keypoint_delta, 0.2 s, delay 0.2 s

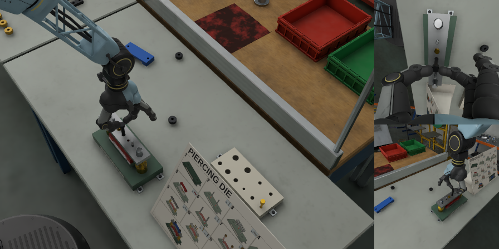R -198 1089 808, -4 100 -4, 79 5 61, 11, tips 0 -20 158, 30 95 176, 0 14 160, -30 95 176. Base. Camera 2118, 0 80 59, 100 0 0

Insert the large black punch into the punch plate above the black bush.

R499531500508501507491500494t500506497i500500500m500492496r500500500
